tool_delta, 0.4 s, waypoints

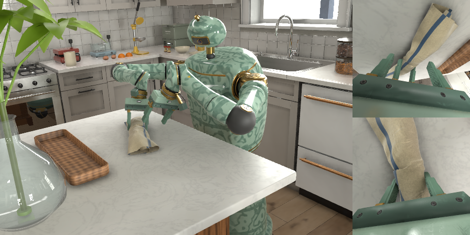R -187 490 1315, -8 89 -44, -99 -14 -10, 59. L -107 430 1235, -49 85 20, -78 -32 -54, 80. Base. Camera 514, -2 33 95, 100 5 0

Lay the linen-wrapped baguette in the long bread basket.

R502501496507501496494 L499499498497500502500 B500500500
